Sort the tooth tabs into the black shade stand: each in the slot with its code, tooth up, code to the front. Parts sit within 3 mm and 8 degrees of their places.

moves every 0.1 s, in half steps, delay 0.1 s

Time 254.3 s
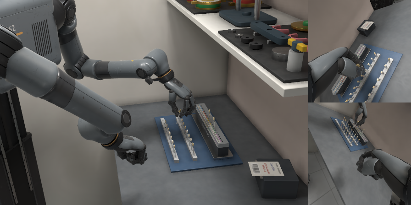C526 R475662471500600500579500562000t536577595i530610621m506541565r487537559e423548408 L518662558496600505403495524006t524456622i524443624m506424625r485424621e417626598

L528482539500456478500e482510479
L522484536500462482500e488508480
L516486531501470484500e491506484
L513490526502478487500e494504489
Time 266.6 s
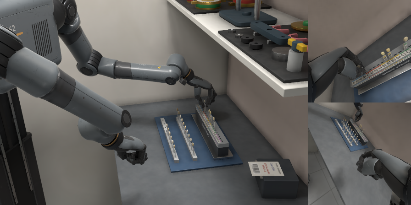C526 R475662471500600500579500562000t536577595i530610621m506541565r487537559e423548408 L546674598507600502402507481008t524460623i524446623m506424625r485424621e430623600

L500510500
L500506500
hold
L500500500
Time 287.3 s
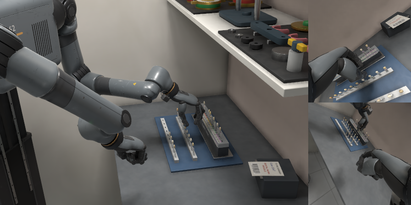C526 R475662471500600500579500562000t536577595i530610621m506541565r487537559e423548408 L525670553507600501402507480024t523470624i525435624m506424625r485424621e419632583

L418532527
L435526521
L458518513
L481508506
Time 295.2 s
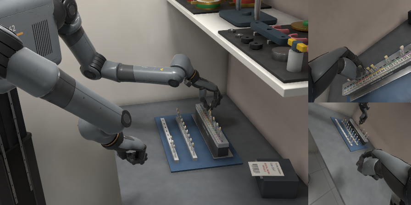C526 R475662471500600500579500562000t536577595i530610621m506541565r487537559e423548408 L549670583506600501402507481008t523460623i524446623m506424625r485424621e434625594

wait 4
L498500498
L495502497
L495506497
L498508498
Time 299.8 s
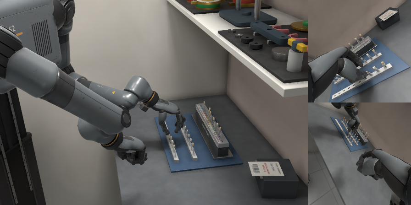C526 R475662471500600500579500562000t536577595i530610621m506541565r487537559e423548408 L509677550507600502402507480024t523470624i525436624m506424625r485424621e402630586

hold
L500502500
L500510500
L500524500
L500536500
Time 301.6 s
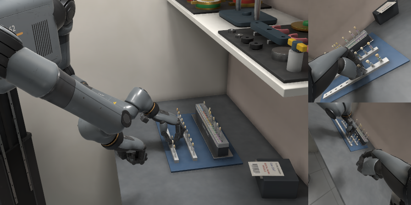C526 R475662471500600500579500562000t536577595i530610621m506541565r487537559e423548408 L509688550507600502402507480009t524460623i524445624m506424625r485424621e402630584

Lt501488495i499513494
Lt501486494
Lt502483493
Lt502481492
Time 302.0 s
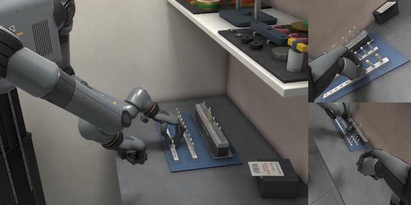C526 R475662471500600500579500562000t536577595i530610621m506541565r487537559e423548408 L509688550507600502402507480008t523460623i524446623m506424625r485424621e402630584

hold
L500498500
L500484500
L500464500
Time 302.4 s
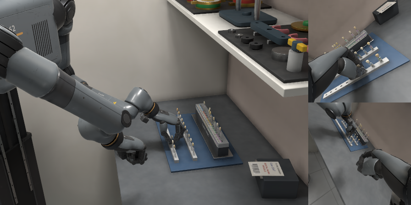C526 R475662471500600500579500562000t536577595i530610621m506541565r487537559e423548408 L509688550507600502402507480007t523458623i524445624m506424625r485424621e402630584

L500438500e500496512
L502416502
L518412498
L539424492
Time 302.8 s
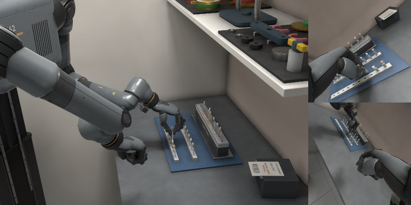C526 R475662471500600500579500562000t536577595i530610621m506541565r487537559e423548408 L509676550507600502402507480007t523458622i524445624m506424625r485424621e402630586

L567452487
L589478486
L597494485e594504481
L597498487
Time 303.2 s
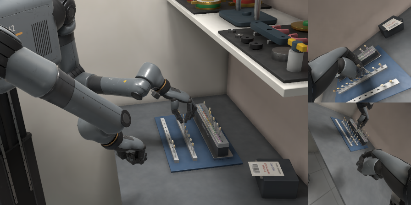C526 R475662471500600500579500562000t536577595i530610621m506541565r487537559e423548408 L522664548507600501402507480007t523458622i524445624m506424625r485424621e416632582

L594498489
L589498495
L573500500
L558504505
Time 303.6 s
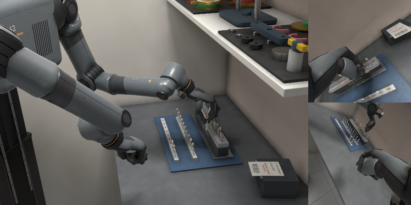C526 R475662471500600500579500562000t536577595i530610621m506541565r487537559e423548408 L541664545506600502402506480007t523458622i524445624m506424625r485424621e435630577

L542514508
L530524506
L515526503
L502520502
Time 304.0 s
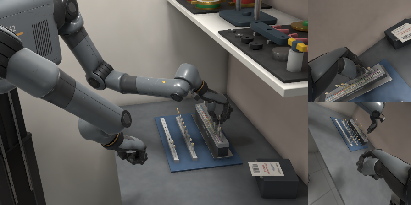C526 R475662471500600500579500561000t536577595i530610621m506541565r487537559e423548408 L553667546506600502402507480007t523458622i524445624m506424625r485424621e443628575

L500510498
hold
hold
hold
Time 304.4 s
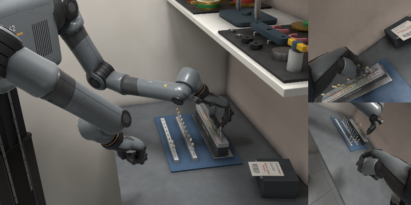C526 R475662471500600500579500562000t536577595i530610621m506541565r487537559e423548408 L554670546507600501402507480007t523458622i524445624m506424625r485424621e443628575

L498502500
L496506501
L496508501
L498510500
L500512500
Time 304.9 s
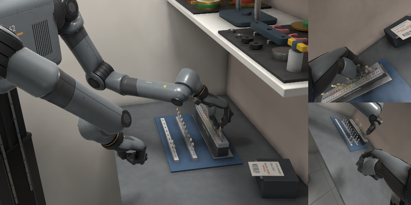C526 R475662471500600500579500562000t536577595i530610621m506541565r487537559e423548408 L553671546507600501402507480007t523458622i524445624m506424625r485424621e443628575

L500512500
L500512500
L500510500
L500510500
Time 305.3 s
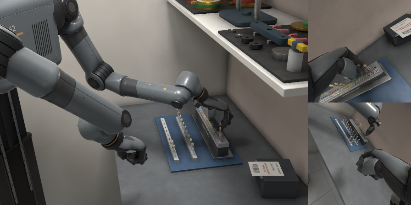C526 R475662471500600500579500562000t536577595i530610621m506541565r487537559e423548408 L553674546507600502402507480007t523458622i524445624m506424625r485424621e443628574

L500510500
L500510500
L500506500
hold
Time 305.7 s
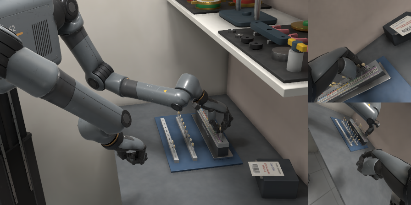C526 R475662471500600500579500562000t536577595i530610621m506541565r487537559e423548408 L553676546507600502402507480007t523458622i524445624m506424625r485424621e443628574

hold
Lt501515501i501494500
Lt502515500
Lt503515500i501494500
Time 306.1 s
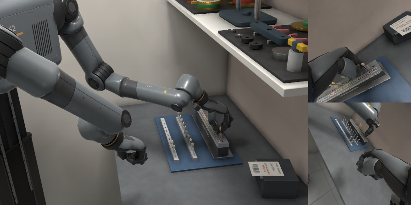C526 R475662471500600500579500562000t536577595i530610621m506541565r487537559e423548408 L553676546507600502402507480009t524460623i524444623m506424625r485424621e443628574

Lt500509501i501493501
Lt498501501
Lt498497501i500498501
hold
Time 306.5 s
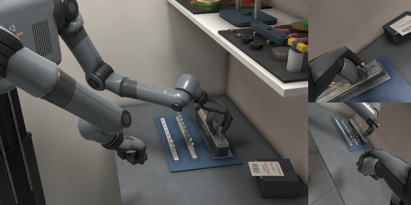C526 R475662471500600500579500562000t536577595i530610621m506541565r487537559e423548408 L553676546507600502402507480028t525475623i525436624m506424625r485424621e443628574

Lt499497500
hold
Lt500499500
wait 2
L500480500
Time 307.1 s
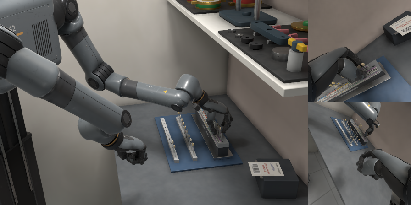C526 R475662471500600500579500562000t536577595i530610621m506541565r487537559e423548408 L553676546507600502402507480024t523470624i525436625m506424625r485424621e443628574

L496460499
L477442498e487502517
L455442497
L425470493
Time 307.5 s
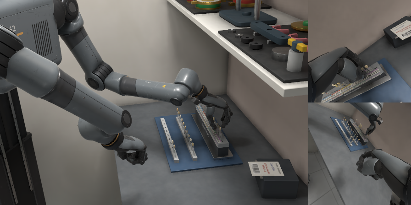C526 R475662471500600500579500562000t536577595i530610621m506541565r487537559e423548408 L552669546507600501402507480024t523470624i525436625m506424625r485424621e442629576

L404510491
L396532490
L398538488
L400542487
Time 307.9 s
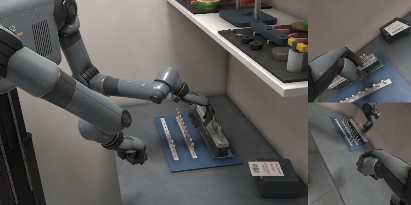C526 R475662471500600500579500562000t536577595i530610621m506541565r487537559e423548408 L533668545507600502402508480024t523470624i525436625m506424625r485424621e426632579

L406540490e416494517
L425530493e440490526
L448522496e462492522
L475512499
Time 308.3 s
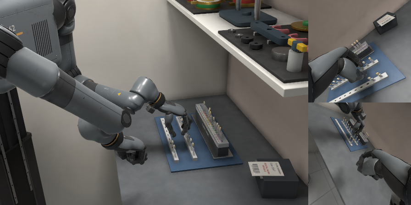C526 R475662471500600500579500562000t536577595i530610621m506541565r487537559e423548408 L513676543507600502402508480024t523470624i525436625m506424625r485424621e408631583

hold
L502500498
hold
hold
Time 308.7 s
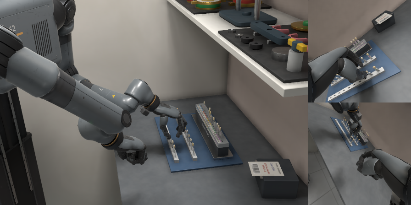C526 R475662471500600500579500562000t536577595i530610621m506541565r487537559e423548408 L510677542507600502402507480024t523470624i525436625m506424625r485424621e406631584

hold
L498512502
L500526500
L500538500
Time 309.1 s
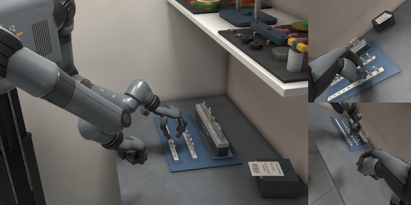C526 R475662471500600500579500562000t536577595i530610621m506541565r487537559e423548408 L510678542507600502402507480024t523470624i525436625m506424625r485424621e406631584

L500542500
L500538500
L500528500
L500516500
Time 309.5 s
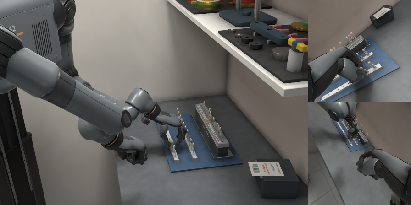C526 R475662471500600500579500562000t536577595i530610621m506541565r487537559e423548408 L510686542507600502402507480024t523470624i525436625m506424625r485424621e406631583

hold
hold
hold
Lt500486498i499508499
hold
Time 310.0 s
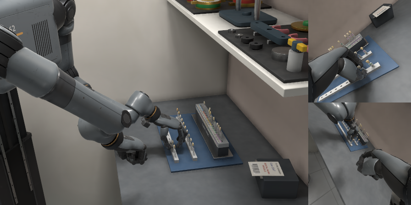C526 R475662471500600500579500562000t536577595i530610621m506541565r487537559e423548408 L510688542507600502402507480024t523470624i525436625m506424625r485424621e406631582

Li499509499
Li499508498
Lt501496499i499510497
Lt502493498i499512495
